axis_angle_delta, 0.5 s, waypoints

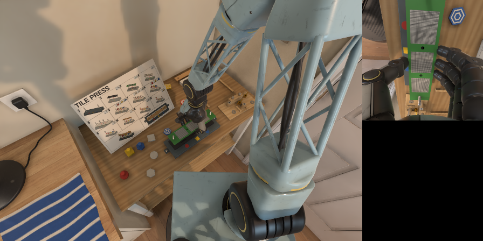R 440 159 898, 1 1 -100, 78 62 2, 53, tips 0 -41 175, 30 36 178, 0 36 178, -30 35 178. Base. Head 1 59. Camera 8 205 1646, 52 1 -85, 2 -100 0

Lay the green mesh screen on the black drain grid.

position: 0.0 0.0 -0.3; rotation: -0.01 -0.91 -0.42 0.4; gripper: 3.9; thumb: 0.0 1.1 -0.2; index: 0.0 -0.6 -0.1; middle: 0.0 -0.6 -0.1; ring: 0.0 -0.6 -0.1
base: 0.0 0.0 0.0
